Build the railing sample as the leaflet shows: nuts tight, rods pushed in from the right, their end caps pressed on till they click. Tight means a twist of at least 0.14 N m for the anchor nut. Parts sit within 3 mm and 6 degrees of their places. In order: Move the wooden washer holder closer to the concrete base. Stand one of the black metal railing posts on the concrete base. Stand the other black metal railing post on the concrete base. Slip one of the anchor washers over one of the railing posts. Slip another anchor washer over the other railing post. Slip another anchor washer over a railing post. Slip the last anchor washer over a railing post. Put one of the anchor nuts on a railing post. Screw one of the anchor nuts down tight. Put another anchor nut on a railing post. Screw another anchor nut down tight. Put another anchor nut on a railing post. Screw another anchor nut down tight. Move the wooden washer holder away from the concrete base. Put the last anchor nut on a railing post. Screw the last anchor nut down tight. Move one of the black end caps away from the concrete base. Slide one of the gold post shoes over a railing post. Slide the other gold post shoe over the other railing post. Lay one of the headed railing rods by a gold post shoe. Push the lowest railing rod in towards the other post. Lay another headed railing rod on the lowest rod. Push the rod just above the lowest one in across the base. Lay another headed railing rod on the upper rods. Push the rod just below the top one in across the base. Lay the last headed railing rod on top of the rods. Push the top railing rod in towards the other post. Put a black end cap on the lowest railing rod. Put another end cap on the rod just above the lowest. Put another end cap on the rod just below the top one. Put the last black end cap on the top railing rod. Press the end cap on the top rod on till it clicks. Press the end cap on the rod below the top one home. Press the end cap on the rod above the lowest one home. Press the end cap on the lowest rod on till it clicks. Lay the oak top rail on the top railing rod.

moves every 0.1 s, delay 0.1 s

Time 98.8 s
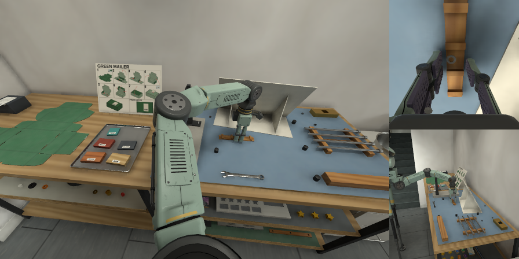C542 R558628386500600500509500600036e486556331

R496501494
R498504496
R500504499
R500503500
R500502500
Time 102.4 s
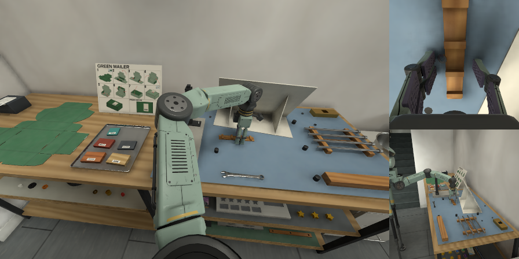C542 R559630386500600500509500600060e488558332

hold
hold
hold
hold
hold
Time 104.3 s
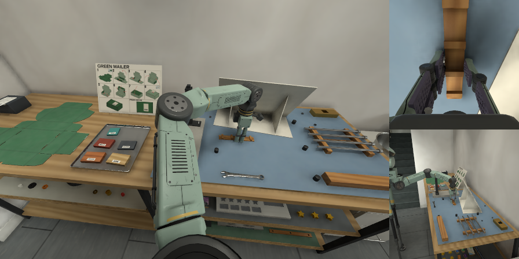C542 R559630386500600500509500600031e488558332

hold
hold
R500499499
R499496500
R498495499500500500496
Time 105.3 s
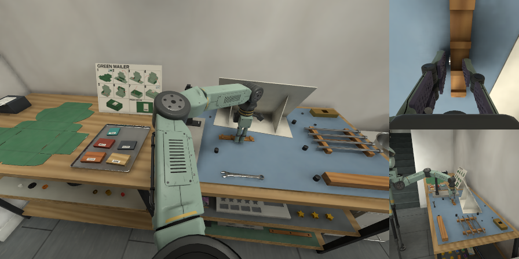C542 R559629384500600500509500600025e486556331

hold
R500500499
R500500500500500500496
hold
hold
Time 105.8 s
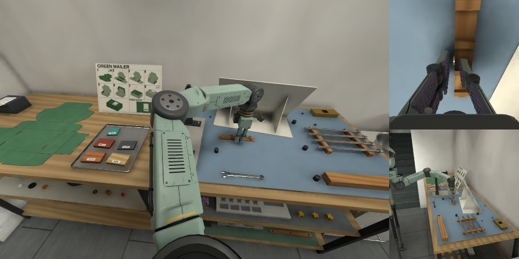C542 R559629383500600500509500600014e485556331

hold
R500501500
hold
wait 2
R500500500500500500487
hold
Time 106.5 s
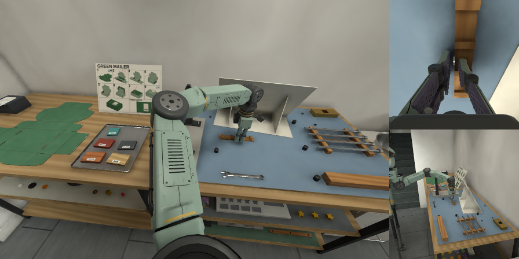C542 R559629383500600500509500600013e485556331

hold
hold
hold
hold
hold
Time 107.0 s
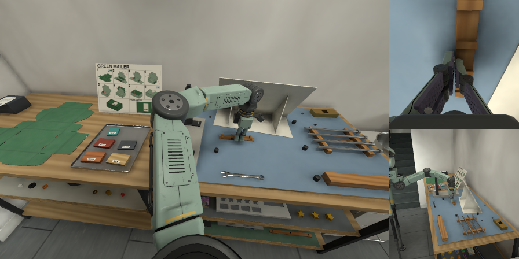C542 R559629383500600500509500600001e485556331

hold
R500498500
R500496500
R500492500
R500490500
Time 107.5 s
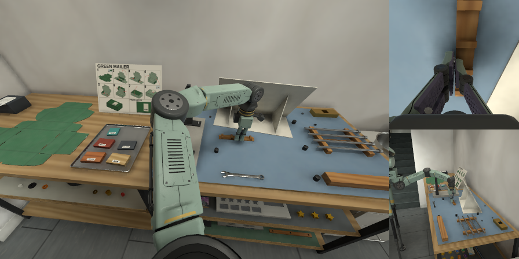C542 R559628382500600500509500600000e485556331

R500491500
hold
R500499500
hold
hold
R504500504
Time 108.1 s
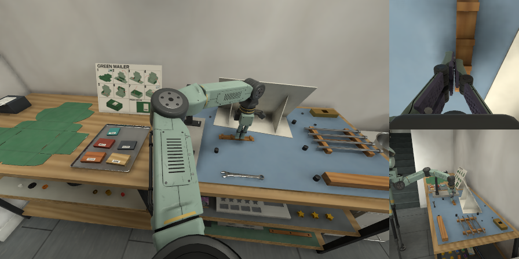C542 R559625382500600500509500600000e485554330

R509500508
R513500511
R513501512
R509502508
R505503504
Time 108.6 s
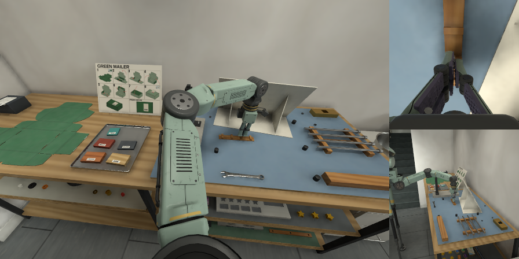C542 R564625387500600499509501600000e492556332

R501502502
R500501501500500500510
R500500500500500500508
hold
hold
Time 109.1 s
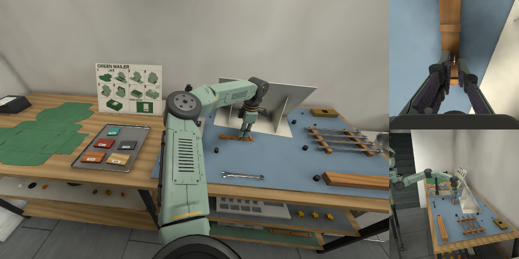C542 R565626388500600500509500600014e494557332

R500500500500500500512
R500500496
R499500493
R499500492
R499500493
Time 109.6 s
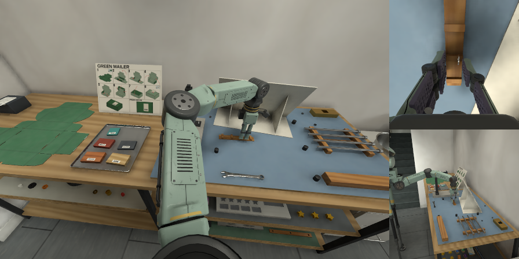C542 R564626386500600500509500600026e493557332

R500500494
R500499496
R500499497
R499499499
R499499500
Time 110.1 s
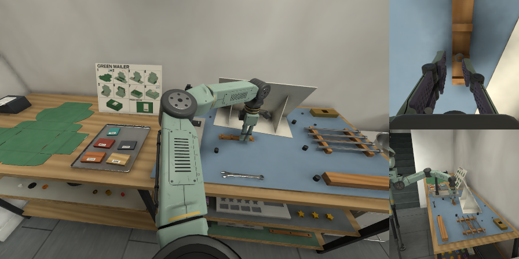C542 R564625383500600500509500600026e491555332

hold
hold
hold
R500493500500501500497
R500486500500504500500
R500488501500510500500
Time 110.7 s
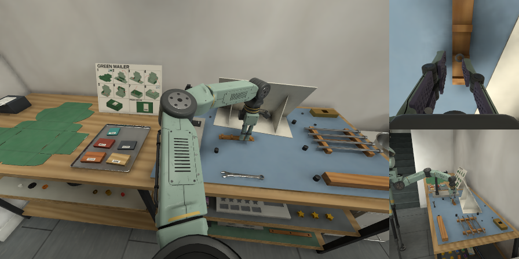C542 R564624383500600500510500600025e491555331

R500495502500516500500
R500498502500518500500
R500497501500519500500e501498500
R500497501500519500500
R500498502500519500500
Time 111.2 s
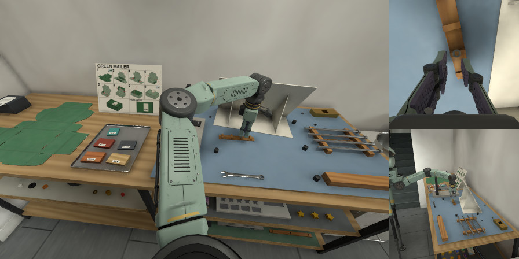C542 R564620384500600500537500593023e491554331

R500498502500519500500
R499497502500519500500
R499497502500519500500
R500498502500518500500
R500498502500519500500
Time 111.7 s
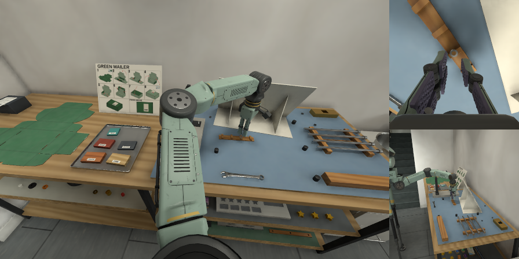C542 R564619385500600500568500573023e491555332

R500498502500519500500
R500497502500518500500
R500497502500519500500
R499498502500519500500
R499498502500519500500
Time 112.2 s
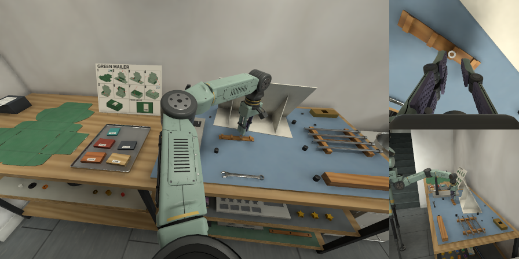C542 R564618386500600500589500545023e491556332

R500498502500518500500
R500498502500518500500
R500499502500519500500
R499499503500519500500
R499499503500516500500
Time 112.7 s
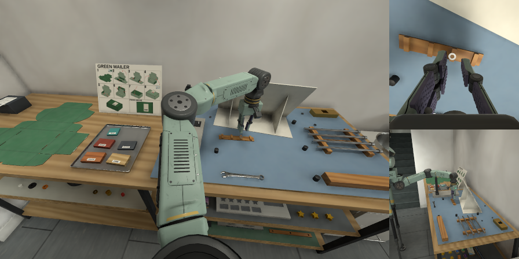C542 R563617388500600500599500510023e492558332

R500499502500512500500
R500500501500507500500
hold
hold
hold
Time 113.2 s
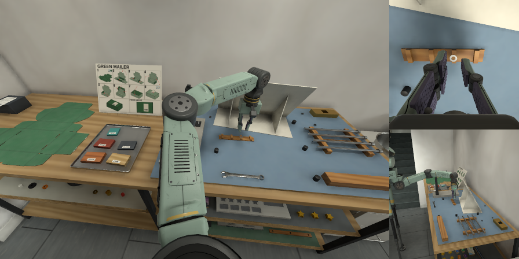C542 R563616389500600500600500491023e492558333

R500505499501500500503
R500510498
R500517496500501500500
R499521495
R499519496
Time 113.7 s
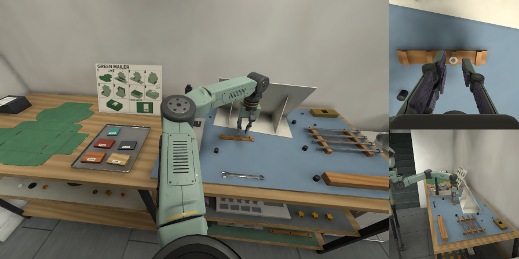C542 R563622387500600500600500490026e491560333

R499514497
R500510498
R500507499
R500504499
hold
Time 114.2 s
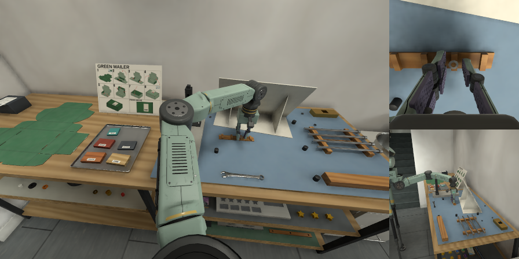C542 R563628386500600500600500490026e489563333

hold
R500499500500500500486
hold
R500500500
hold
hold
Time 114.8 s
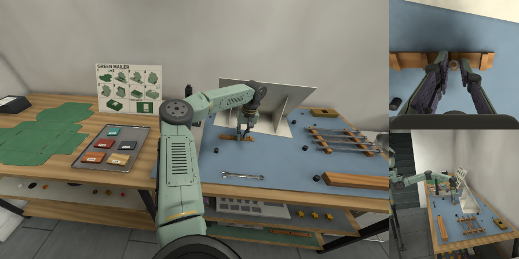C542 R563628386500600500600500490016e489563333

hold
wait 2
R500495500
R500488500
R500480500
R500475500
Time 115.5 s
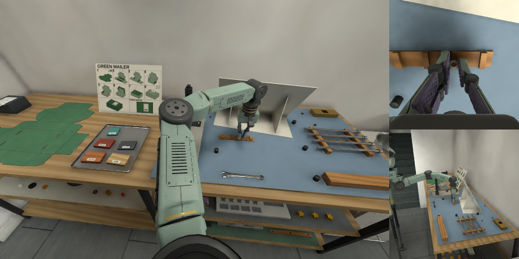C542 R563626386500600500600500490013e489562333

R500476500
R500479500
R500485500
R500491500
R500496500
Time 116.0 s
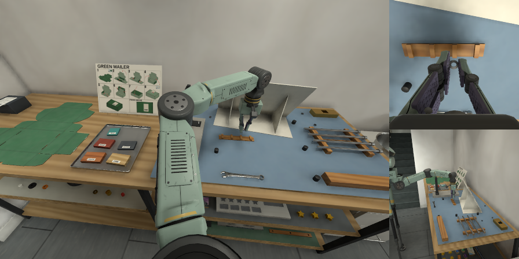C542 R563614386500600500600500490013e490557332

hold
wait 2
B500501500
B501506500
B501512500
B501519500
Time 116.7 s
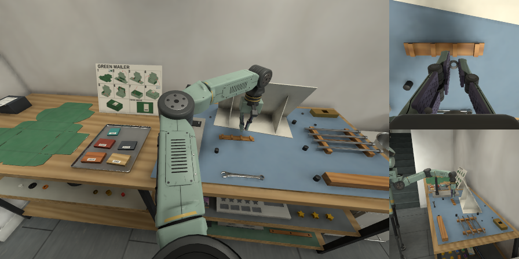C542 R563613386500600500600500490013e490556332

B501525500
B502530500
B502534500
B502537501
B502539501
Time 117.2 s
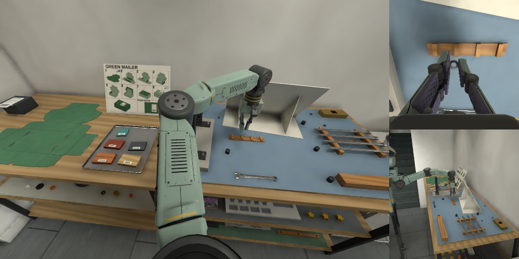C542 R563613386500600500600500490013e490556332

B503540500
B503541500
B502539500
B502536500
B502532500
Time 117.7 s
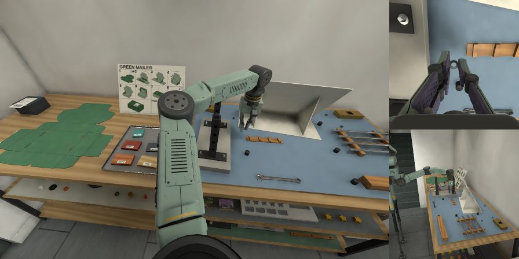C542 R563613386500600500600500490013e488556332

B502529501
B502523501
B501518500
B500511500
R501500500 B500505500
